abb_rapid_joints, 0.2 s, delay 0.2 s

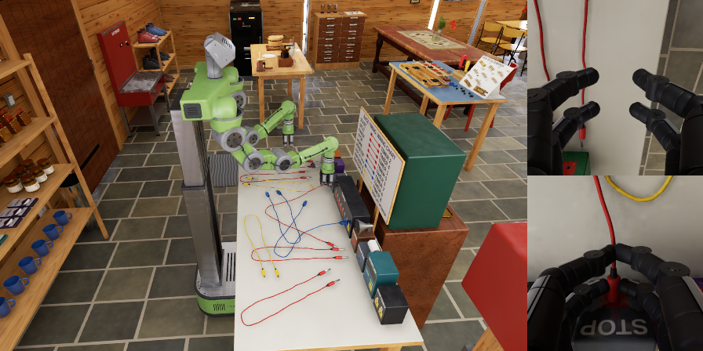R joints -27 31 25 40 140 120 76, 572 55 847, -2 1 -100, 0 100 1, 0, tips 18 -4 146, 18 5 147, -18 9 144, -18 -13 145. L joints 34 -20 67 67 63 -151 -61, 399 413 902, 0 0 -100, 0 100 0, 30, tips 18 23 147, 18 -23 147, -18 -23 147, -18 23 147. Torso joints 724. Base. Camera 186 -1363 1918, 2 82 -57, 100 -5 -3
T_ROB_R: MoveAbsJ [-26.9,31.4,24.6,40.2,140.1,119.7,76.0], vmax, fine, tool0;
T_ROB_R: g_MoveTo 0.0;
T_ROB_R: Set_thumb [17.8,-3.8,146.1];
T_ROB_R: Set_index [18.4,4.8,147.1];
T_ROB_R: Set_middle [-18.4,9.2,144.4];
T_ROB_R: Set_ring [-18.4,-12.7,144.8];
T_ROB_L: MoveAbsJ [34.0,-20.3,67.2,67.0,62.8,-151.3,-61.1], vmax, fine, tool0;
T_ROB_L: g_MoveTo 30.0;
T_ROB_L: Set_thumb [18.4,23.2,146.8];
T_ROB_L: Set_index [18.4,-22.9,146.8];
T_ROB_L: Set_middle [-18.4,-22.9,146.8];
T_ROB_L: Set_ring [-18.4,22.9,146.8];
Set_torso [724.1];
Set_base [0.0,0.0,0.0];

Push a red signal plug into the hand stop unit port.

T_ROB_R: MoveAbsJ [-27.0,31.2,24.8,40.4,140.0,119.8,75.9], vmax, fine, tool0;
T_ROB_R: g_MoveTo 27.4;
T_ROB_R: Set_thumb [18.4,-24.5,146.3];
T_ROB_R: Set_index [18.4,22.5,147.0];
T_ROB_R: Set_middle [-18.4,23.8,146.6];
T_ROB_R: Set_ring [-18.4,-24.3,147.1];
T_ROB_L: g_MoveTo 30.1;
T_ROB_L: Set_thumb [18.4,22.8,147.4];
T_ROB_L: Set_index [18.4,-22.6,146.9];
T_ROB_L: Set_middle [-18.4,-22.6,146.9];
T_ROB_L: Set_ring [-18.4,22.6,146.9];
Set_base [-0.2,0.0,0.0];
